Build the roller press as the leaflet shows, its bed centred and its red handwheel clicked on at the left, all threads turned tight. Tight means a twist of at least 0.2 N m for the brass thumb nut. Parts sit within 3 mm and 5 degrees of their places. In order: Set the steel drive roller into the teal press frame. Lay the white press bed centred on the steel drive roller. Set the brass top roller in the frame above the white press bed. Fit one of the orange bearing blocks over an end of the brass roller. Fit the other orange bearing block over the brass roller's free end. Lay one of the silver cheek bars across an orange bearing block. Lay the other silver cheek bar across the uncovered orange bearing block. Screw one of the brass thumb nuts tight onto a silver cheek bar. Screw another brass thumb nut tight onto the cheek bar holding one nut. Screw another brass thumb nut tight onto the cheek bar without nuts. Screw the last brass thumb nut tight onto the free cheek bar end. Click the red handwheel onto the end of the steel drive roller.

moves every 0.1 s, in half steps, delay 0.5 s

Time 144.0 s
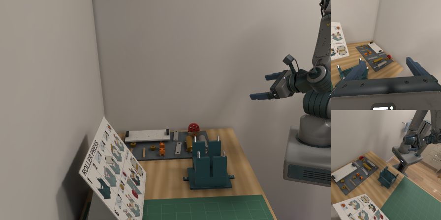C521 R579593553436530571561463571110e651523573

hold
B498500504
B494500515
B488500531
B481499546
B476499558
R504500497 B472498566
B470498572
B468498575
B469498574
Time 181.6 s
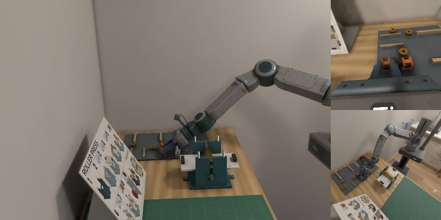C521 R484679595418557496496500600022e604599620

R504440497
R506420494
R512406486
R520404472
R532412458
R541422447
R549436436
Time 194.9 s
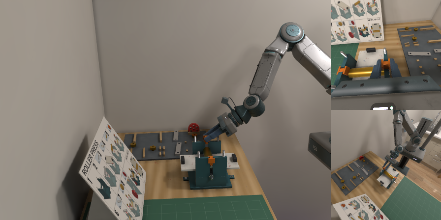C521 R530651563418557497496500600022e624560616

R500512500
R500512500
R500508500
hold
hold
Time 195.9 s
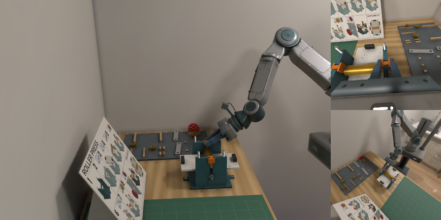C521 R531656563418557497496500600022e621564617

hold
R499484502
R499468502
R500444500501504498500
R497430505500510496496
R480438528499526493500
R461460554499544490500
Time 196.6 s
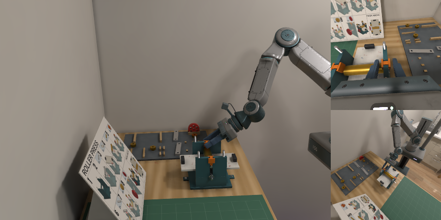C521 R531656563418557497496500600036e622564617

R449486568497558489500
R451506569498564487500e449518460
R459522566496564486500
R465530560493564487500
R470530554492566489500
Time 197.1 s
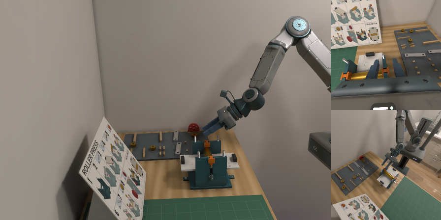C521 R528641568420560508510500599036e627549605

R473532549492566489500
R474536547491564491500
R473540545490564492500e434582482
R473546545489564494500
R471554544487564495500
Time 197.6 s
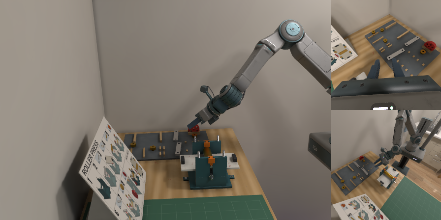C521 R516644585443569545563501578032e612558597

R471560541488560498500
R473564537491554500500
R480552528493540501500
R490536518496524500500
R497516510499512502500
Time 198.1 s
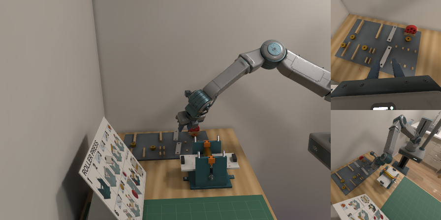C521 R509653596478576561594500535032e598575593

hold
hold
hold
hold
R498508504
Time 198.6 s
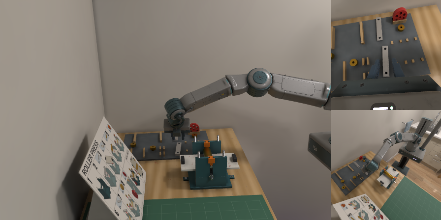C521 R504668604505582557600499492032e586601584

R498518508
R499534511
R499544515
R499546515
R499538513500498500500
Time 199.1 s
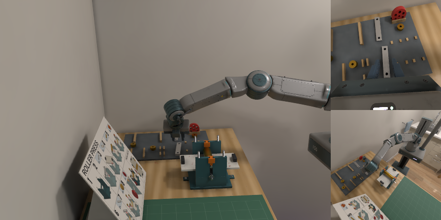C521 R504668605505582557600500491032e586601584

R501530510
R501520507
R501512503
hold
hold
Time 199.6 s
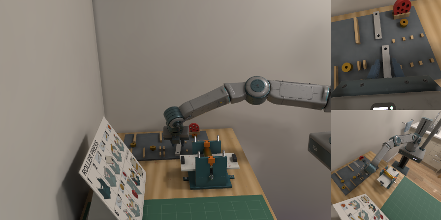C521 R503678608505582557600500491032e585607585

R500498500499500502478
hold
hold
hold
hold
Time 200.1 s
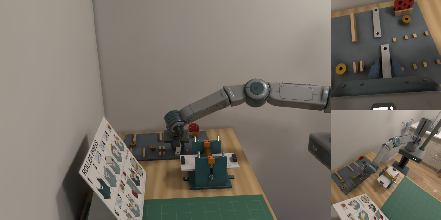C521 R503682609505582557600500492032e585610585

R500500500
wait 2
R500484500
R500466500500498500500
R499440497500490500500
R500418491500478500500
R504404480500468500500
R511402467500462500500
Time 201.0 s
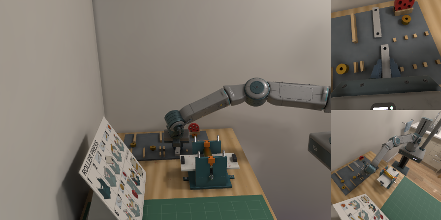C521 R503682609504582557600500492021e585608586

R517408452498456499500
R521416441498450499500e553406529
R525426429500444500500
R527434421500440500500
R531444414498438499500
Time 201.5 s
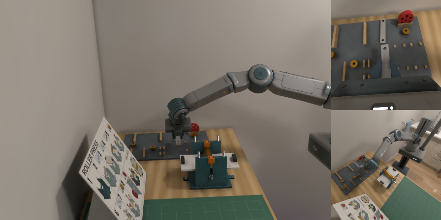C521 R503665607496582557600500507021e589593590

R533452411498436499500
R536462406500436500500e550450516
R537470399500436500500
R538478398498440499500
R540486399498444499500
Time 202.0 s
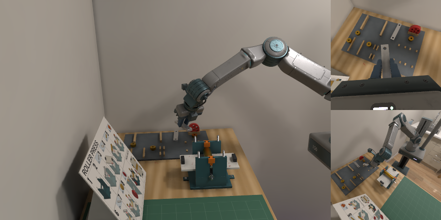C521 R510643588467582547582500557021e607564597

R541498400498448499500e518488505
R541508400498452499500e505496503
R538522409498460499500e495504497
R534532421500466500500e487508495
R525534445500476500500
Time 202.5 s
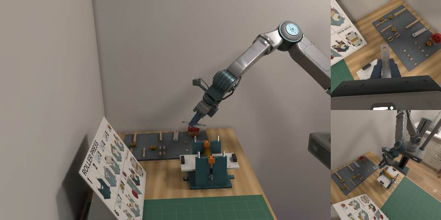C521 R519635565448582525543500590021e616555599

R515526469500484500500
R505516487
hold
R500500500
hold
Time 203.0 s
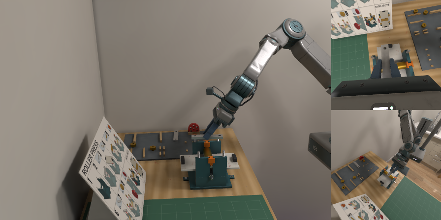C521 R530638540443582502503500600021e617554599

hold
hold
R499500497
R499502493
R501502489
R501502489
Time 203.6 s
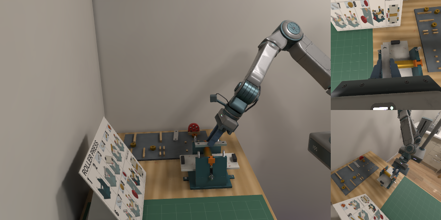C521 R532642536443582498496500600021e616555599

R501502489
R500504488
R500504488
R500502488
R501502489
R499504493500502500500
